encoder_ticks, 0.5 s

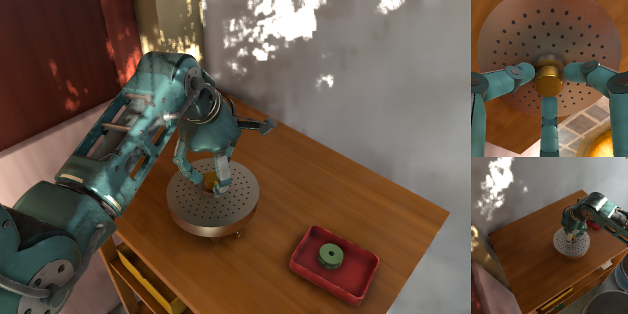R joints -17 7 97 -9 -64 -167, 474 103 117, 0 0 -100, -100 -8 0, 35, tips 0 -26 152, 22 13 153, -23 13 152. Torso joints 841. Camera 152 -213 583, 57 46 -68, 64 -77 0
1857,2124,3150,1951,1317,147,35,0,-26,152,22,13,153,-23,13,152,841

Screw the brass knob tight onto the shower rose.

1856,2124,3149,1946,1316,156,27,0,-21,152,17,10,153,-19,11,152,841
